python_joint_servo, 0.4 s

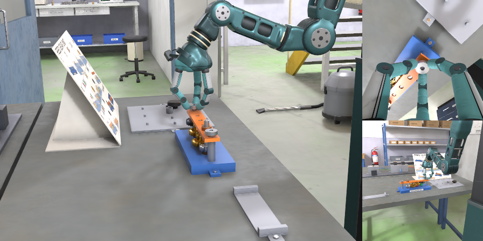R joints 18 9 103 6 -73 171, 481 -115 99, 0 0 -100, -99 15 0, 22, tips 0 -20 152, 17 10 152, -16 9 151. Torso joints 839. Camera 1050 1047 429, -40 -87 -28, -91 42 -2
arm.servo_j([0.308, 0.166, 1.797, 0.109, -1.269, 2.985])
arm.gripper.move(0.022)
arm.move_thumb(0.000, -0.020, 0.152)
arm.move_index(0.017, 0.010, 0.152)
arm.move_middle(-0.016, 0.009, 0.151)
torso.move(0.839)

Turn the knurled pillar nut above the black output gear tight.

arm.servo_j([0.343, 0.176, 1.785, 0.236, -1.300, 2.795])
arm.gripper.move(0.026)
arm.move_thumb(0.000, -0.023, 0.152)
arm.move_index(0.018, 0.010, 0.152)
arm.move_middle(-0.017, 0.010, 0.152)
